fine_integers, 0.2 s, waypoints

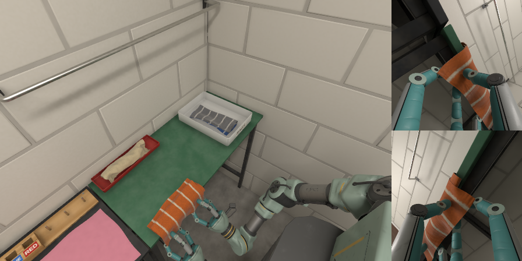R 518 -86 778, 91 4 42, 42 2 -91, 32, tips 0 -21 147, 22 13 147, -22 13 146. L 520 73 771, 91 -3 42, -42 1 91, 33, tips 0 22 147, 22 -13 146, -22 -13 146. Base. Camera 260 215 1625, 45 -53 -72, -78 -62 -3
51814,-8637,77804,-8993,8658,-13461,3207,0,-2105,14679,2204,1262,14657,-2220,1287,14646,51976,7271,77068,8993,8718,13604,3260,0,2197,14664,2164,-1262,14645,-2224,-1324,14640,0,0,0

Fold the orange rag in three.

51524,-8943,78086,-9229,8941,-13438,2406,0,-1606,14680,1804,1062,14656,-1820,1087,14646,51613,7588,77387,9190,9037,13545,2430,0,1697,14664,1764,-1062,14645,-1823,-1024,14640,4,2,1
